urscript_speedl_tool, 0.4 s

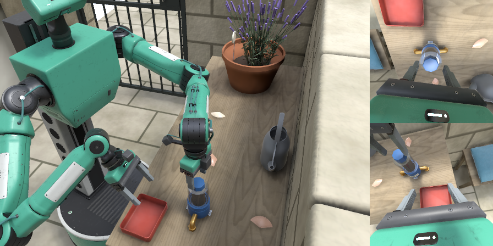R -171 786 583, 54 81 -21, -35 0 -94, 85. L -1 791 625, 1 100 0, 54 -1 84, 64. Camera 974, -3 66 75, 100 5 0

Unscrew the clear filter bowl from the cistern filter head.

speedl(in_tool([0.000, 0.000, 0.000, 0.00, 0.00, 0.00]), a=5) # right
rq_move(58) # right
speedl(in_tool([-0.002, -0.004, 0.052, 0.00, 0.01, 0.00]), a=5) # left
rq_move(116) # left
